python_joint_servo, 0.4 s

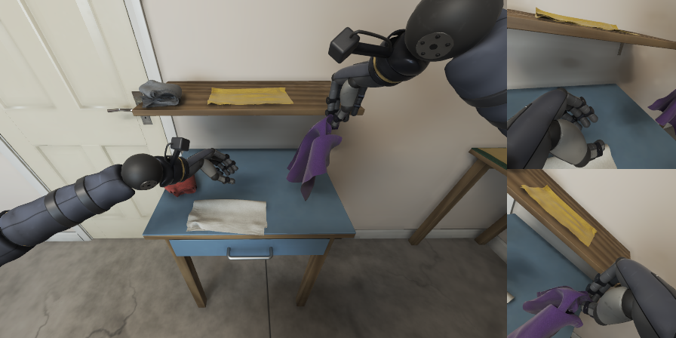R joints 100 46 -59 111 69 -94 51, 536 -174 1154, 20 2 -98, 97 14 20, 1, tips 15 37 125, 21 53 126, 4 54 126, -13 47 121, -28 48 109. L joints 66 52 -65 116 57 -40 80, 557 60 982, 7 -75 -65, -99 4 -15, 28, tips 15 -25 124, 21 -68 125, 4 -69 125, -13 -69 122, -27 -71 109. Torso joints 605. Base. Head 0 38. Camera 137 0 1329, 79 0 -62, 0 -100 0
right.servo_j([1.739, 0.811, -1.037, 1.945, 1.210, -1.649, 0.885])
right.gripper.move(0.001)
right.move_thumb(0.015, 0.037, 0.125)
right.move_index(0.021, 0.053, 0.126)
right.move_middle(0.004, 0.054, 0.126)
right.move_ring(-0.013, 0.047, 0.121)
right.move_little(-0.028, 0.048, 0.109)
left.servo_j([1.151, 0.907, -1.128, 2.028, 0.991, -0.705, 1.399])
left.gripper.move(0.028)
left.move_thumb(0.015, -0.025, 0.124)
left.move_index(0.021, -0.068, 0.125)
left.move_middle(0.004, -0.069, 0.125)
left.move_ring(-0.013, -0.069, 0.122)
left.move_little(-0.027, -0.071, 0.109)
torso.move(0.605)
base.move(0.000, 0.000, 0.000)
head.move(-0.002, 0.664)

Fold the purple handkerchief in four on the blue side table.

right.servo_j([1.737, 0.812, -1.037, 1.947, 1.210, -1.647, 0.885])
right.gripper.move(0.000)
right.move_thumb(0.016, 0.052, 0.120)
right.move_index(0.020, 0.045, 0.123)
right.move_middle(0.004, 0.048, 0.123)
right.move_little(-0.028, 0.049, 0.109)
left.servo_j([1.057, 0.737, -1.075, 1.927, 0.926, -0.608, 1.571])
left.gripper.move(0.029)
left.move_thumb(0.015, -0.024, 0.124)
left.move_ring(-0.013, -0.068, 0.122)
head.move(0.000, 0.663)
